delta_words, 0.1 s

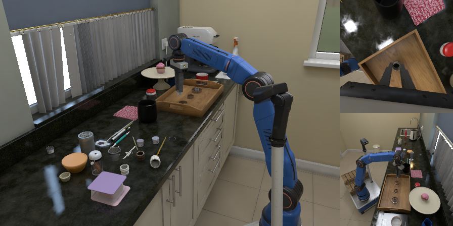R 41 550 1514, 0 100 -1, -45 1 89, 27. Camera 666, -1 42 91, 100 2 0

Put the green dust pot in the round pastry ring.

R right 17 down 6 away 10 cw 5 close 4
